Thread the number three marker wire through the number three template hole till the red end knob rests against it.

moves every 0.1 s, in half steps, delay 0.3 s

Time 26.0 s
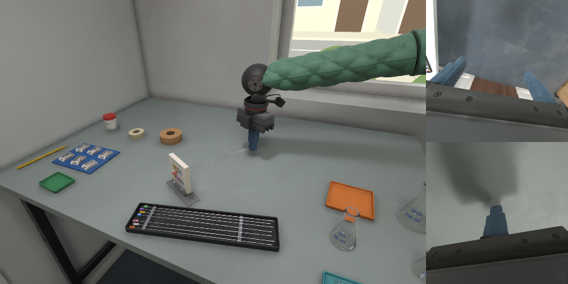C530 R528603415499600498560500420000e644520369 L483538241500600500467500406110e479500116

R504496498
R504496500
hold
R502496498
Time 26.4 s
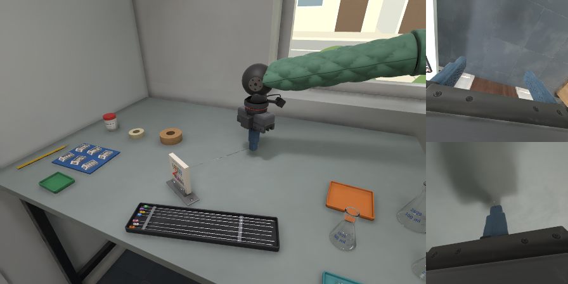C530 R528603415499600498560500420000e645520369 L483538241500600500467500406110e479500116

R502496496
hold
R502494498
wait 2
R502496498500500500516
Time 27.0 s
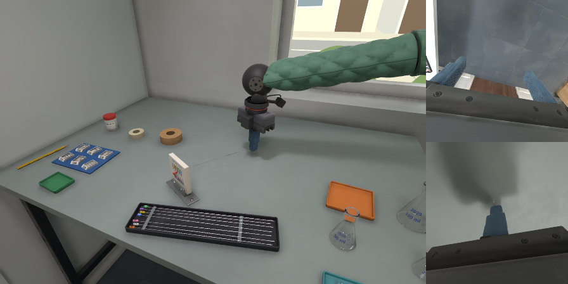C530 R528603415499600498560500420000e645520369 L483538241500600500467500406110e479500116

hold
hold
hold
R500494496500500500534
R500486496
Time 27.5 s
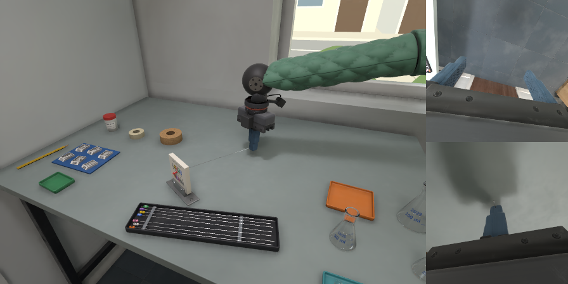C530 R528603415499600498560499420004e645520369 L483538241500600500467500406110e479500116

R502474496
R502454498
R502432498
R502420496
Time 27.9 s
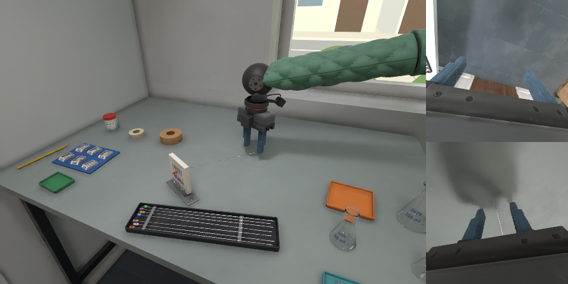C530 R528602415499600498560499420050e645520369 L483538241500600500467500406110e479500116

R502416496e486478497
R500428498e480478496
R500444498e482486497
R502470498500500500500
